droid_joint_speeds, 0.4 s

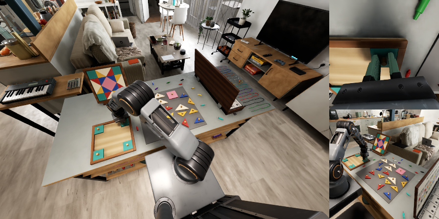R joints -34 51 88 0 41 24, 490 286 34, 0 0 -100, 17 -99 0, 22. Torso joints 518. Base. Camera 9 142 736, 55 -20 -81, -34 -94 0

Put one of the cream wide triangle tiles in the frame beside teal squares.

[0.19, -0.28, 0.16, 0.00, 0.12, -0.17, 0.73, -0.001, 0.000, 0.000, 0.000]
